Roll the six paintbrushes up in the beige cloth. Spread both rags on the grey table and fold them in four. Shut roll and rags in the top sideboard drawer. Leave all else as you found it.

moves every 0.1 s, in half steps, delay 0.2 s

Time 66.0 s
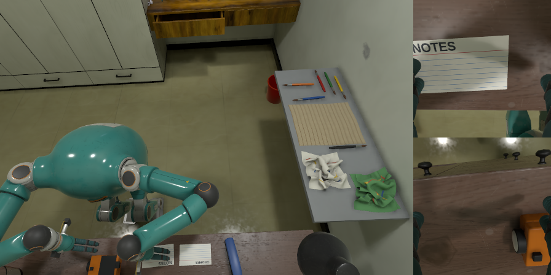C558 R361745279501600500600499498126t500425646i512574647m488574647e292712265 L432752272500600501400500501126t500575645i512426647m488426647e490706317

hold
R500498500 L500496500
R500490500e504498501 L500490500e501496498
R500478500e506494502 L500480500e501488498
R500470500e505484504 L500470500e501480498
R499462502e505474506 L500462500e499476498
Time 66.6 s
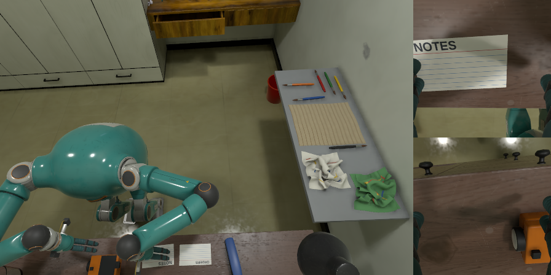C558 R361743279501600500600499498126t500425646i512574647m488574647e292711265 L432750272500600501400500501126t500575645i512426647m488426647e490706317

R499454502498500499500e505468506 L500454500498500499500e499476496
R500450500e505462506 L500450500e500476494
R500452500e504460507 L500452500e497470495
R500460500e502462507 L500458500e499470498
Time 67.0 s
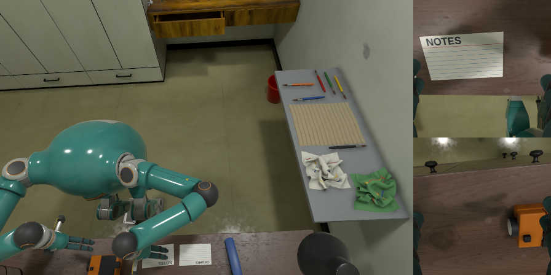C558 R361734279501600499600499498126t500425646i512574647m488574647e293706266 L432741272501600500400501501126t500575645i512426647m488426647e490701316

R500464500e500464506 L500462500e499472498
R500462500e502464507 L500462500e500470500
R500458500e502460507 L500458500e500468500
R500458500e500460506 L500460500e499470498
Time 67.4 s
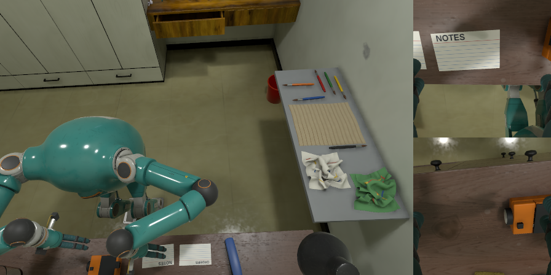C558 R361725279501600499600499498126t500425646i512574647m488574647e293698268 L432731272501600500400501501126t500575645i512426647m488426647e490695315

R500462500e500462506 L500462500e500468500
R500462500e500462508 L500462500e499466502
R500458500e500456508 L500458500498500499500e499464502
R500458500e500456508 L500458500e500466500
